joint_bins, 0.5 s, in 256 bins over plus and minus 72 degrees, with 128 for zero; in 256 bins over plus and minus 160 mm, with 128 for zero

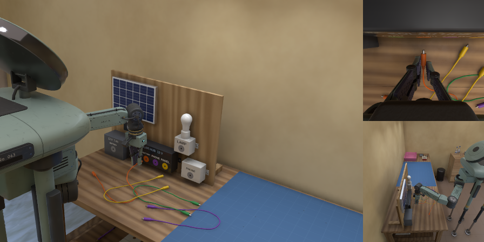R joints -63 93 82 97 -91 -93 -34, 758 133 59, 11 0 -99, 0 -100 0, 11. Torso joints 591. Base. Camera -329 -792 809, 79 50 -36, 56 -83 6

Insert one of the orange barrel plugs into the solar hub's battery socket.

131 128 128 124 129 128 129 0 128 128 128 128
